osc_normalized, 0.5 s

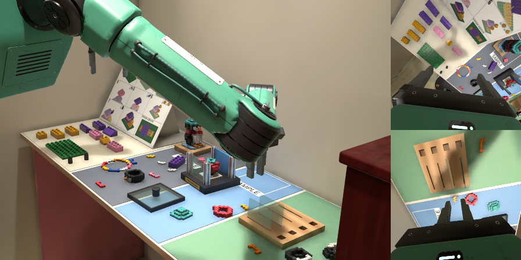R 535 -409 135, 0 0 -100, -94 33 0, 25. L 659 240 291, 0 0 -100, 29 -96 0, 110. Base. Camera -616 -992 709, 78 53 -34, 57 -82 2

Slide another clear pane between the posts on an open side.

[-0.104, -0.345, -0.133, -0.002, -0.002, 0.025, 0.55, 0.000, -0.002, 0.001, 0.000, 0.000, 0.000, -1.00, 0.000, 0.000, 0.000]
